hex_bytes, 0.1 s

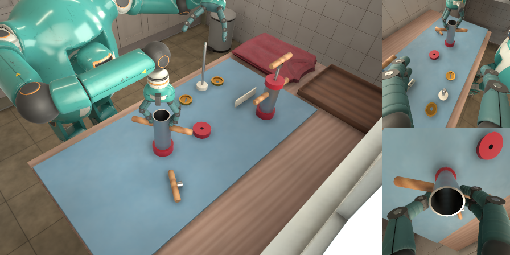R -69 665 645, 2 100 -1, 100 -2 -2, 46, tips 0 -32 145, 12 31 146, -12 30 146. L 68 534 960, -26 59 -76, -95 -1 31, 126, tips 0 75 145, 12 -74 147, -12 -74 147. Base. Camera 1683, 3 73 68, 100 -4 0

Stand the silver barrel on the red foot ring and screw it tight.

8017FC8017F57E9ABBC1B800800800800800800800800800800800800800800800000800800800800800800800800800800800800
